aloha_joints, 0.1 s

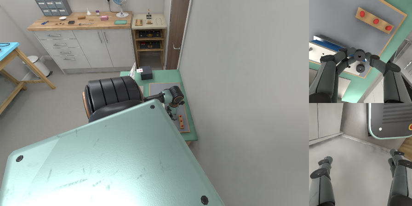R joints -6 2 32 0 -24 -88, 184 -266 627, 3 -4 -100, 2 100 -4, 126, tips 0 -75 146, 12 74 147, -12 74 147. L joints -12 35 104 34 -90 95, 363 394 956, 0 0 -100, -5 -100 0, 18, tips 0 18 145, 12 -18 146, -12 -17 146. Torso joints 930. Base. Head 65 54. Camera 83 67 1682, 25 53 -81, 90 -43 0
[-0.202, 0.603, 1.817, 0.586, -1.570, 1.659, 0.14, 0.000, 0.018, 0.145, 0.012, -0.018, 0.146, -0.012, -0.017, 0.146, -0.110, 0.033, 0.565, -0.007, -0.422, -1.540, 1.00, 0.000, -0.075, 0.146, 0.012, 0.074, 0.147, -0.012, 0.074, 0.147, 0.930, 0.000, 0.000, 0.000, 1.129, 0.943]

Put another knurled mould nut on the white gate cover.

[-0.202, 0.669, 1.774, 0.651, -1.529, 2.065, 0.02, 0.000, 0.008, 0.141, 0.012, -0.011, 0.144, -0.012, -0.008, 0.143, -0.110, 0.033, 0.565, -0.007, -0.422, -1.540, 1.00, 0.000, -0.075, 0.146, 0.012, 0.074, 0.147, -0.012, 0.074, 0.147, 0.930, 0.000, 0.000, 0.000, 1.129, 0.943]
